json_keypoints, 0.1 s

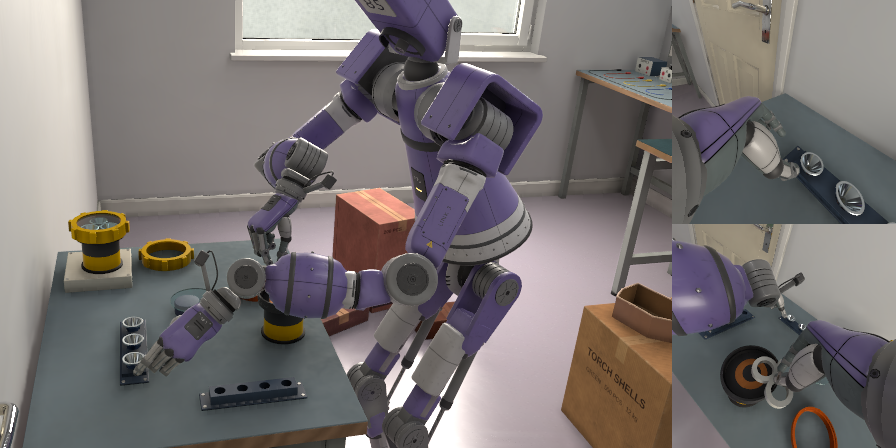R 397 42 135, -4 21 -98, 99 17 0, 0, tips 16 36 124, 17 54 125, 6 44 65, -10 42 58. L 675 158 49, 51 -43 -75, -65 -76 0, 32, tips 15 -14 125, 16 -79 126, 6 -44 74, -10 -41 66. Base. Camera 880 1245 794, -42 -82 -40, -90 43 6
{"right": {"points": [401.4, 17.5, 251.9, 387.2, 40.5, 134.6, 406.9, 43.9, 134.6], "thumb": [16.0, 36.5, 124.3], "index": [16.9, 54.1, 125.4], "middle": [6.3, 44.3, 65.0], "ring": [-9.8, 42.3, 57.6]}, "left": {"points": [614.1, 209.8, 138.0, 658.1, 138.2, 48.5, 692.0, 178.2, 48.5], "thumb": [15.2, -14.0, 124.6], "index": [15.6, -78.9, 125.5], "middle": [6.1, -43.9, 74.2], "ring": [-10.0, -40.6, 66.0]}, "base": [0.0, 0.0, 0.000]}

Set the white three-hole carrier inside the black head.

{"right": {"points": [395.7, 53.2, 243.9, 382.1, 76.5, 126.6, 401.9, 79.4, 126.6], "thumb": [17.0, 46.5, 121.3], "index": [17.9, 45.1, 121.4], "middle": [6.3, 44.3, 64.5], "ring": [-9.8, 42.3, 57.2]}, "left": {"points": [614.2, 209.6, 138.5, 658.3, 138.1, 48.9, 692.2, 178.1, 48.9], "thumb": [15.3, -13.2, 124.5], "index": [15.6, -79.1, 125.6], "middle": [6.1, -43.9, 74.3], "ring": [-10.0, -40.6, 66.2]}}
